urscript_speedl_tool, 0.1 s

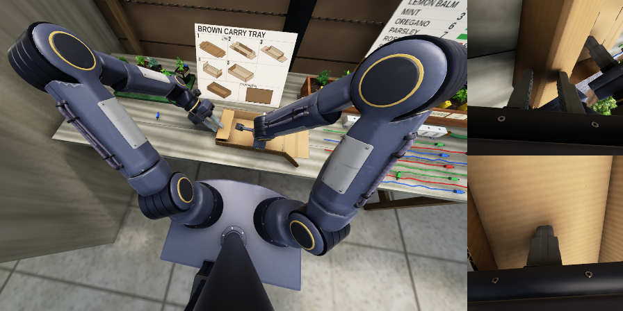R 116 627 354, 8 93 36, 17 -37 91, 0. L -69 579 382, 66 70 -28, 73 -68 3, 30. Base. Camera 642, 0 92 39, 100 0 0

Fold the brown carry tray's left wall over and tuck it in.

speedl(in_tool([0.000, 0.000, 0.000, 0.00, 0.00, 0.00]), a=5) # right
rq_move(255) # right
speedl(in_tool([0.008, 0.003, 0.000, 0.65, -0.21, -0.22]), a=5) # left
rq_move(185) # left
set_base([0.000, 0.000, 0.00])
